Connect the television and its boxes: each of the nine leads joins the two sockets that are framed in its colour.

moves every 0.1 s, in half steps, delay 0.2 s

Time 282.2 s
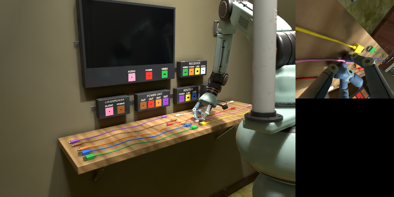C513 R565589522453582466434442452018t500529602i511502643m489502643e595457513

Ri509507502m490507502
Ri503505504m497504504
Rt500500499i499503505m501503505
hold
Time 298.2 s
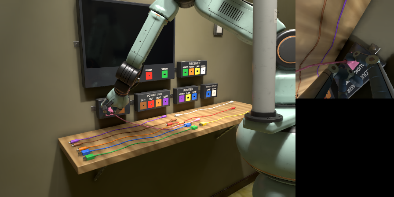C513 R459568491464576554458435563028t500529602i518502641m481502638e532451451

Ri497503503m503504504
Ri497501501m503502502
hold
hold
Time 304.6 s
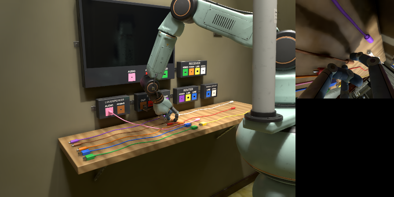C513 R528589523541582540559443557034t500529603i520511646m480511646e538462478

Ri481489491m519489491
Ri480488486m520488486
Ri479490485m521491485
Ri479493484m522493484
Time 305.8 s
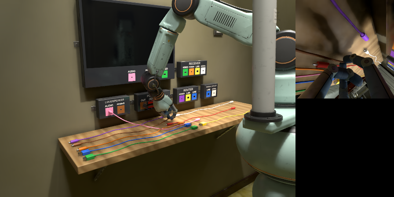C513 R527583523539582542556443560014t500529603i508500641m492499641e540457476

R498458484500464498500
R496470484500464498500
R496476484500466500500
R494480482500466500500
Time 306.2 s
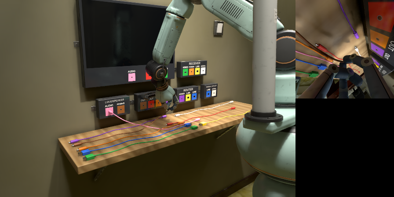C513 R527571520527582551539443572014t500529603i508500641m492499641e546444470

R492484481500466500500
R490488481500464500500
R490490479500464500500
R488492477500464500500
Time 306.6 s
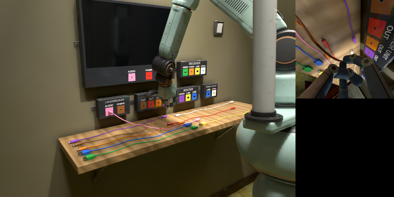C513 R525567516513582556519443580014t500529603i508500641m492499641e551437466

R486494477500464500500
R481498476500464500500
R479502474500464500500
R477504474500464500500
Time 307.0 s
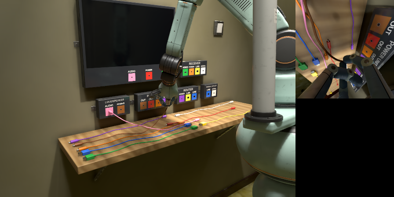C513 R522565511497582558496442582014t500529603i508500641m492499641e553433463

R474506477500464500500
R470510479500464500500
R464512485500466502500
R451514509500468502500
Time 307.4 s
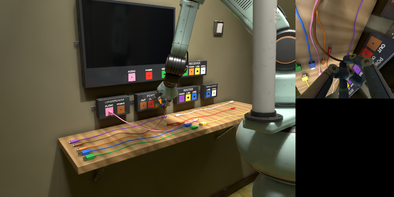C513 R516566506482582555474442577014t500529603i508500641m492499641e554433462

R441514534500472502500
R448508545500482502500
R464502540
R480500524
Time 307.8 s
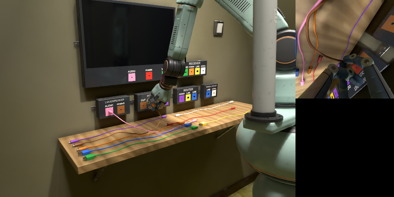C513 R506569507469581550457441568014t500529603i508500641m492499641e551436466

hold
hold
hold
hold
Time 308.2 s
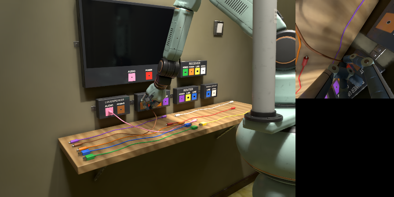C513 R501569513467581549455441567014t500529603i508500641m492499641e551438468

R498502502
R496504504
R494504505
R494502505
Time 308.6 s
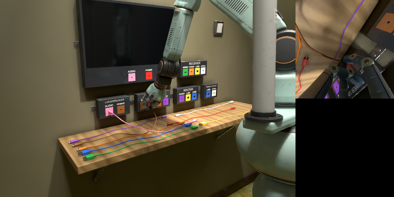C513 R501569513467581549455441567014t500529603i508500641m492499641e551438468

R495502507
R495500507
R495500507
R497500506
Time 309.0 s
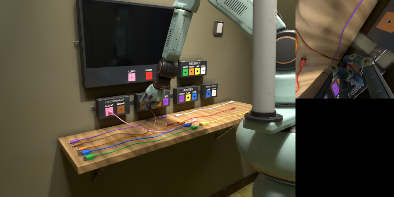C513 R500570514467581549455441567014t500529603i508500641m492499641e550439469

R500500500
hold
hold
hold
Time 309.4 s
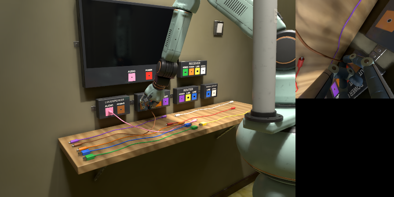C513 R499570515467581549455441567014t500529603i508499641m492499641e550440469

hold
hold
R498498502
R498494504
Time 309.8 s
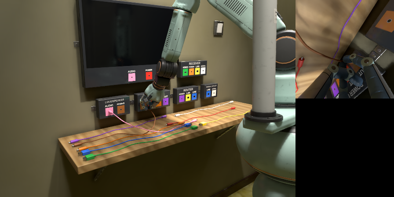C513 R499570515467581549455441567014t500529603i508499641m492499641e550440469

R498492504
R498492504
R498492502
R498494500
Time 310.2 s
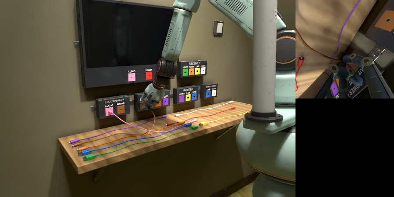C513 R499569515467581548455441567014t500529603i508499641m492498641e550439469

R496498498
R494500499
R500502502
R505502506
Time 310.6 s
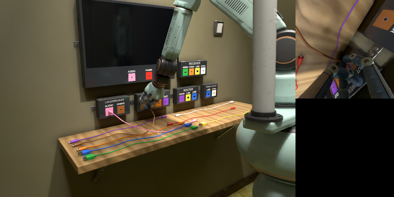C513 R499568515467581549455441567014t500529603i508499641m492498641e551438469

R503502506
R496500504
R494500503
R494500505
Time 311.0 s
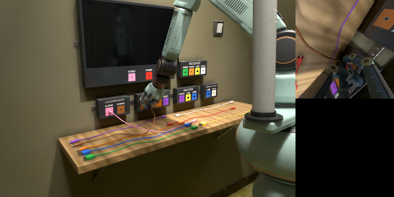C513 R499568516467581549455441567014t500529603i508498641m493498641e551439469

R496500504
hold
hold
R493500511504500502500
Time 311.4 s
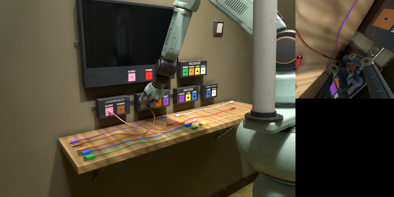C513 R498568516467581548455441567014t500529603i508498641m493497640e551439469

R490500519506500503500
R486500523506500503500
R485498528507500505500
R483500528507500505500
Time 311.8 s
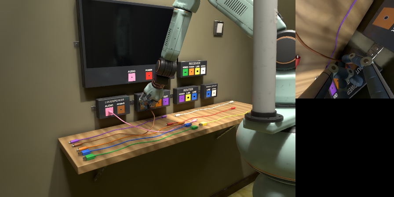C513 R498568517466580550455440566015t500529603i508495639m493495639e550440470

R481500528507500505500
R482502526
Rt500500499
R493504511
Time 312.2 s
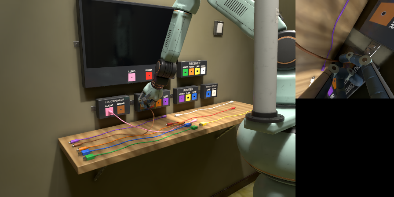C513 R496568520464577553457436564022t500529603i508488636m493488635e550441471

R500506500
R507506491
R511506485
R509504489502500500500
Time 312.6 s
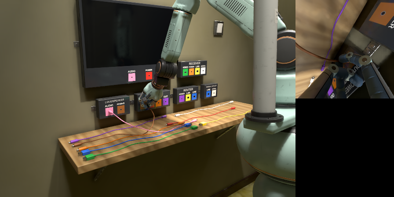C513 R497568519464576553457436563020t500529602i508490637m493490637e550441470

hold
hold
R500500498
Ri498502499m501502499
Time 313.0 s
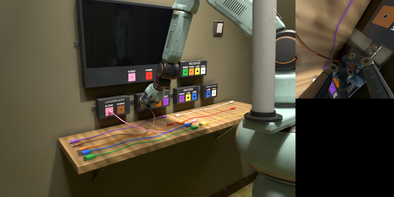C513 R498568517463576554457435563013t500529602i508498640m493498641e549440470

Ri510506499m490506499
Ri511505499m490506499
Ri511504498m489505498
Ri512508504m489508504
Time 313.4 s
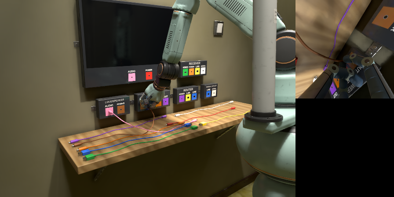C513 R498568517464576554457435563016t500529602i509500640m490500641e549440469

Ri505508506m495507506
Ri500506505m500505505
Ri497503504m502503504
Rm502501502
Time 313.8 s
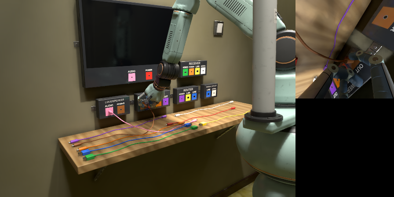C513 R498568517464576554457435563035t500529602i523508643m478508643e549440469

hold
hold
hold
R516486482500504500500
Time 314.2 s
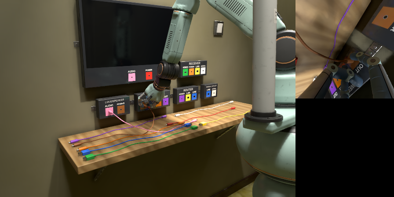C513 R498568517464576554457435563034t500529602i520511647m480511647e549440469

R533472465500510500500
R541464468500520500500
R542464478498530500500
R537470492498536498500
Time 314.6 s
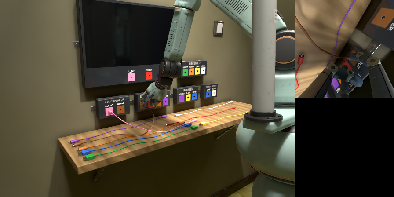C513 R502565513465576555460435564034t500529602i520511647m480511647e551437467

R532480503498538498500
R531492511498538498500
R531500513498536498500
R531508513498538498500
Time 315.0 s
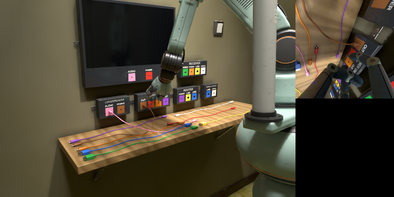C513 R511559511480577561477436573034t500529602i520511647m480511647e555431461

R533516513498536498500
R539528510496536498500
R543534510496536500500
R549542507496538500500
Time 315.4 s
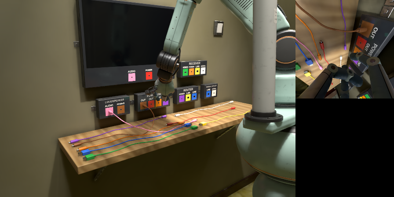C513 R519561514498578563498437578033t500529602i520511647m480511647e553433462

R551544507496538500500
R551544507496536500500
R553542507498536500500
R553534507498538500500
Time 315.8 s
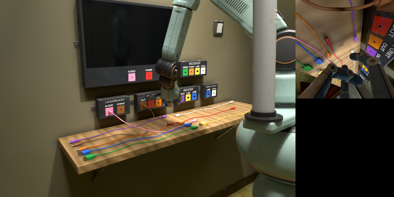C513 R529569515515580558520440577034t500529602i520511647m480511647e549439467

R551520507498536502500
R549508507498536502500
R547500507498536500500
R545498510498536500500
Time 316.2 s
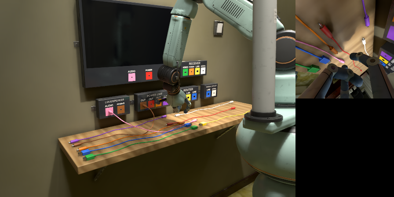C513 R541577517529581550542442570034t500529602i520511647m480511647e548444472

R541502510500536500500
R529518509500526500500
R517532504500514498500
R508524501500506498500
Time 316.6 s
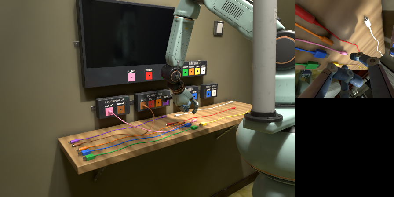C513 R552577518541582540560443556034t500529602i520511647m480511647e551444477

hold
hold
hold
R500502500
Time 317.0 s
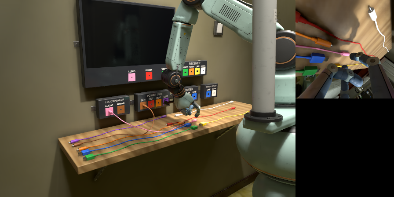C513 R554581519544582537563442552034t500529602i520511647m480511647e549448480

R498508500
R498512500
R498512500
R500510502
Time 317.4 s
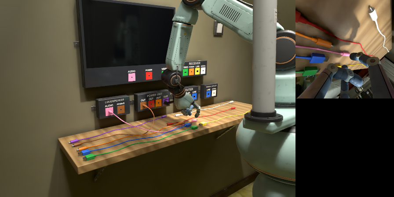C513 R554582519544582537563442552034t500529602i520511647m480511647e549449480

R500510502
R500512500
R500512500
R498510500
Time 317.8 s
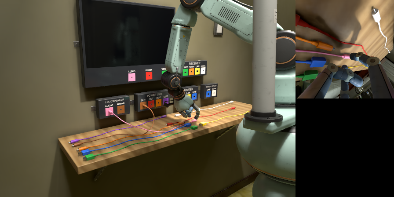C513 R554584519544582537563442552034t500529602i520511647m480511647e548451481

R500510500
R500510500
R500510500
R500512500
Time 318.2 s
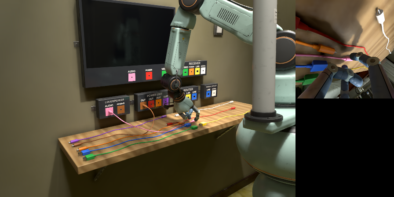C513 R554587519544582537563442552033t500529602i520511647m480511647e547453482

R500512500
R500510500
R500500500
hold
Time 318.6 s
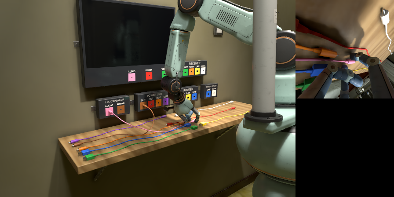C513 R554589519544582537563442552034t500529602i520511647m480511647e546455483

hold
hold
hold
hold
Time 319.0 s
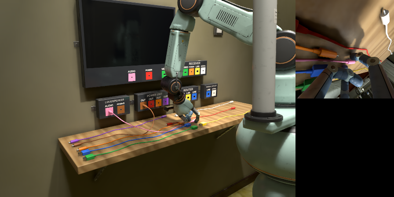C513 R554589519544582537563442552034t500529602i520512647m480511647e546455483

hold
R500498500
R500496500i499499500
hold
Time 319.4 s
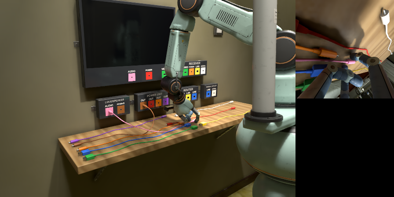C513 R554589519544582537563442552034t500529602i520512647m480511647e546455483

Ri499500500
Ri500501500
hold
Ri491495500m508496500
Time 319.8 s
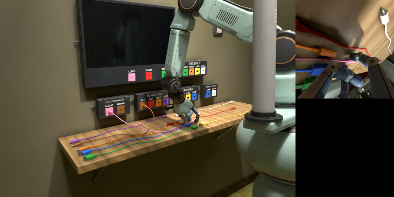C513 R554589519544582537563442552033t500529602i519511647m480511647e546455483

Ri481489492m519489492
Ri481488491m519489491
Ri482489488m519489488
Ri479490485m521491485
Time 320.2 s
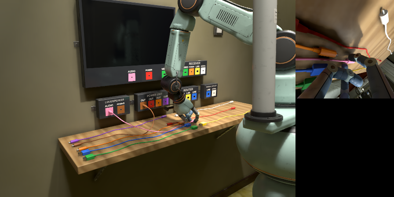C513 R554589519544582537563442552023t500529602i512507646m487508646e546455483

Rm521493486
Ri479493486
Ri483497489m517498490
hold
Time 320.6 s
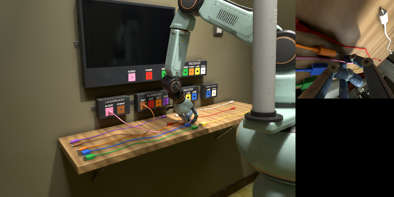C513 R554589519544582537563442552014t500529602i508500642m491499642e546455483

hold
R496476496500494500500
R489448495500488500500
R477434488500478500500
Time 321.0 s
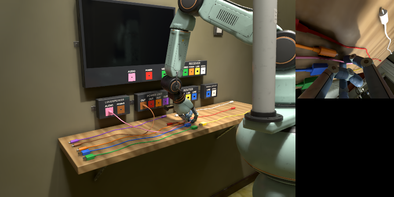C513 R554589519544582537563442552014t500529602i508500642m491499642e546455482

R466436483500470500500
R460442480500464500500
R458452482500464500500
R454458482500464500500
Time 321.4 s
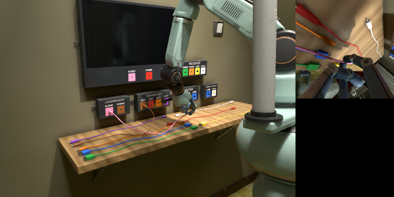C513 R549576517538582544554443562014t500529602i508500642m491499642e550443475

R452460481500464500500
R448456481500464500500
R442452482500464500500
R434448480500464500500
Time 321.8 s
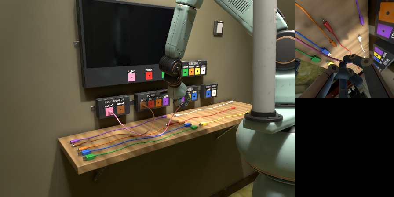C513 R538566513524582552535442574014t500529602i508500642m491499642e553435466

R430444479500464500500
R429442477502462500500
R433446476502464500500
R439450474500464500500
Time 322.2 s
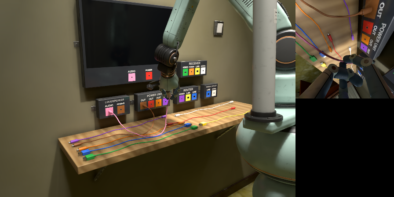C513 R524554509509582557513442581014t500529602i508500642m491499642e558428458

R447454471500464500500
R453460473500462502500
R457464474500462502500
R460468478500464500500
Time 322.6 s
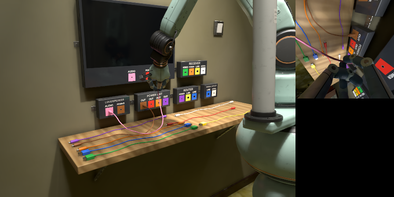C513 R510543503493581558490441580014t500529602i508500642m491499642e563423452

R458470482500464500500
R451470495500464500500
R447472509500466500500
R452482525500476502500
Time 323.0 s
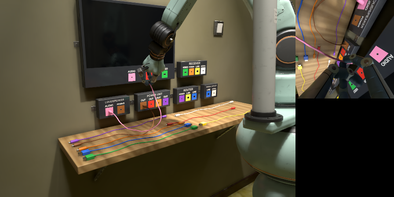C513 R500536498477581554468441574014t500529602i508500642m491499642e568419449

R463492532500488502500
R478498522
R493500507500498500500
hold
